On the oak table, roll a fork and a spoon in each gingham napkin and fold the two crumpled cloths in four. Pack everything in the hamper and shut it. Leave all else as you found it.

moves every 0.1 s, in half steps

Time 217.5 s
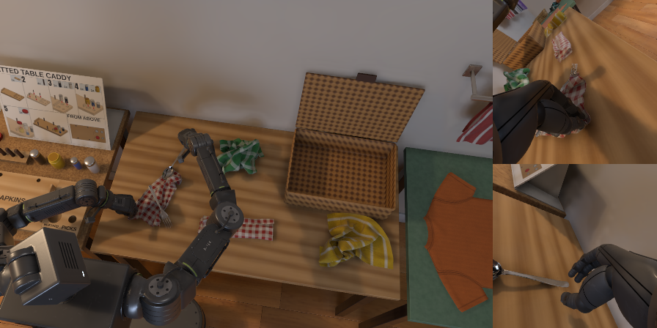C563 R448836436496600509443490581024t512521604i518558605m504558605r489558602l477560592e489790345 L401845371500600500400500497000t512464605i518456606m503457606r490462602l477460592e309807346

R504464420490468494500
R504464420492468494500
R502464420492468494500
R502466420492468494500
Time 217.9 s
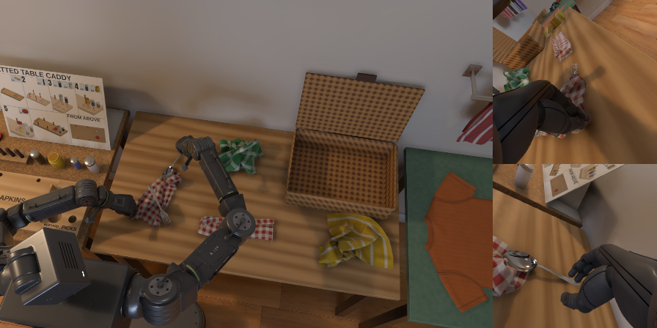C563 R449831423498600504429496571024t512521604i518558605m504558605r489558602l477560592e498788340 L401845371500600500400500497000t512464605i518456606m503457606r490462602l477460592e309807346

R503470422492466494500
R503476428494464496500
R503482434496462498500
R503486438498460500500
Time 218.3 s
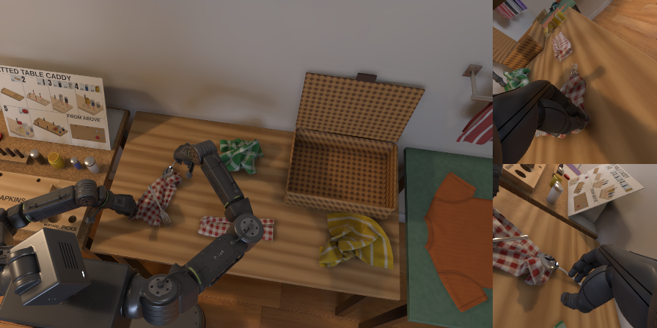C563 R450827412500600501417499556024t512521604i518558605m504558605r489558602l477560592e503787335 L401845371500600500400500497000t512464605i518456606m503457606r490462602l477460592e309807346

R503488440498460500500
R503492440498460500500e519492483
R503492440498460500500
R503492440498458500500
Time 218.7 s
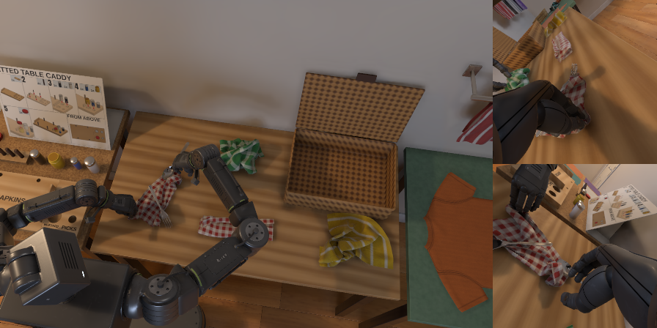C563 R450826403500600500407500537024t512521604i518558605m504558605r489558602l477560592e507786332 L401845371500600500400500497000t512464605i518456606m503457606r490462602l477460592e309807346

R503492442500458500500
R502494444500460502500
R502494448500464502500e513494487
R502494454498468500500e514486491
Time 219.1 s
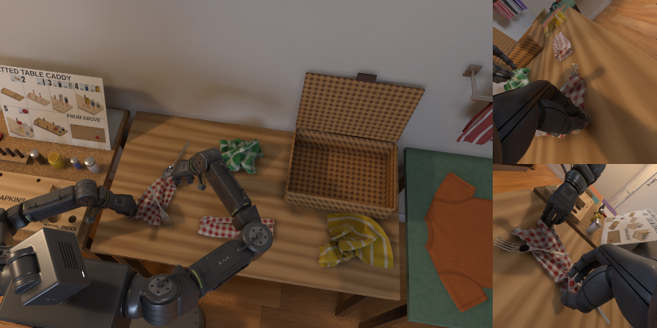C563 R451825394500600501401499516024t512521604i518558605m504558605r489558602l477560592e510786329 L401845371500600500400500497000t512464605i518456606m503457606r490462602l477460592e309807346

R502496460498474500500e512482495
R501496472498482500500
hold
R500498492500496500500
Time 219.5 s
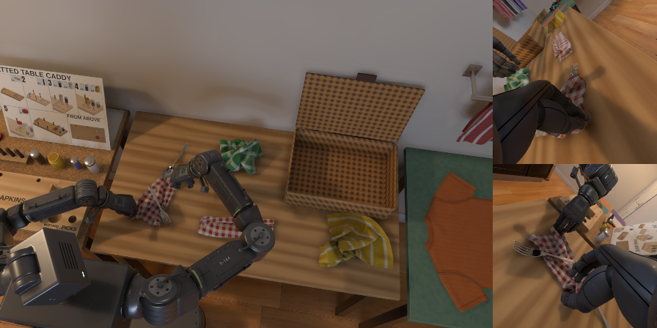C563 R451825390499600500400499506024t512521604i518558605m504558605r489558602l477560592e512783328 L401845371500600500400500497000t512464605i518456606m503457606r490462602l477460592e309807346

hold
hold
R498500498r500499500
R492504494500496500500t501502500l500498500
R483508489500490500500t501510498i499495499m500497499e494496510
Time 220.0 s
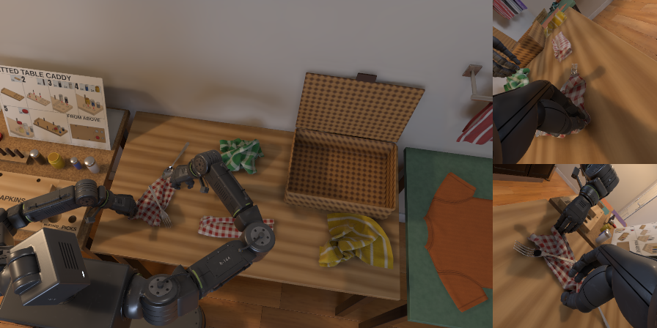C563 R450825390500600500400500505023t513522604i518558605m504558605r489557602l477559592e512784328 L401845371500600500400500497000t512464605i518456606m503457606r490462602l477460592e309807346

R473516483500482500500t500502500i499499500m500499500e493492514
R467520479500478500500t501510498i499495499m500497499e489496517
R461524478500476500500t500496502i500501501m500500501e483504519
R461526476500474500500t500496501e481510519
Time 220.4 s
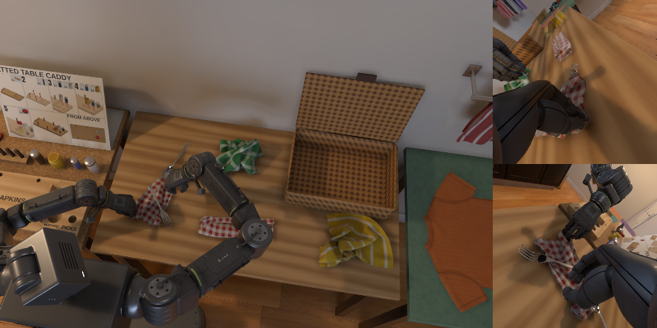C563 R445829387500600500400500493016t513527604i517555605m504556605r489557602l477558592e510783330 L401845371500600500400500497000t512464605i518456606m503457606r490462602l477460592e309807346

R461526476500474500500e481504521
R461526476500472500500e481500523
R461524476500474500500e479500523
R459524476500474500500
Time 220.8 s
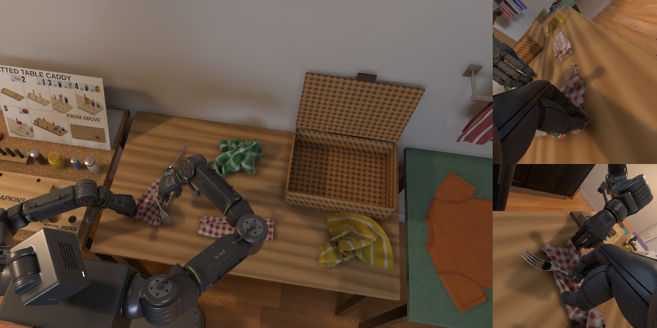C563 R439833383500600500402500478021t513522604i517556606m504556606r489557602l477558592e507783333 L401845371500600500400500497000t512464605i518456606m503457606r490462602l477460592e309807346

R459526476500474500500
R461526476500472500500e475506523
R461528476500472500500e475500525
R463528478500474500500e475500523
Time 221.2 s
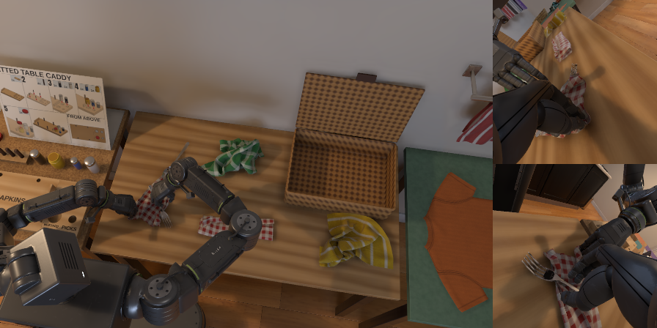C563 R433838380500600500407500464021t513522604i517556606m504556606r489557602l477558592e504784336 L401845371500600500400500497000t512464605i518456606m503457606r490462602l477460592e309807346

R471534481500480500500e477508517
R479540485500486500500
R488544491
R494542494
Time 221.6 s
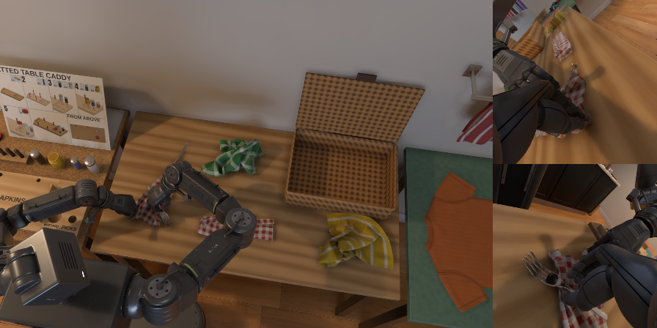C563 R429844378500600500410500457021t513522604i517556606m504556606r489557602l477558592e500786339 L401845371500600500400500497000t512464605i518456606m503457606r490462602l477460592e309807346

R498536496
R500530498
R500518498
hold
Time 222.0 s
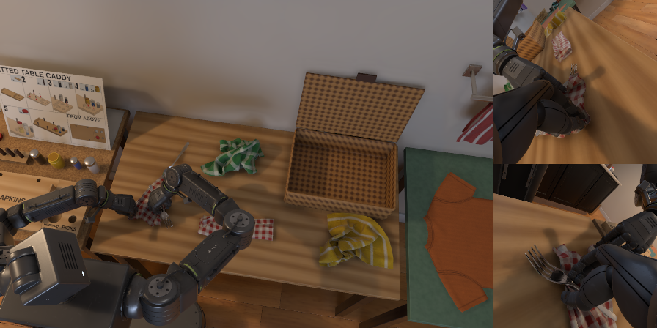C563 R429849378500600500410500457021t513522604i517556606m504556606r489557602l477558592e499789338 L401845371500600500400500497000t512464605i518456606m503457606r490462602l477460592e309807346

hold
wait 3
R498498500
hold
R496496502
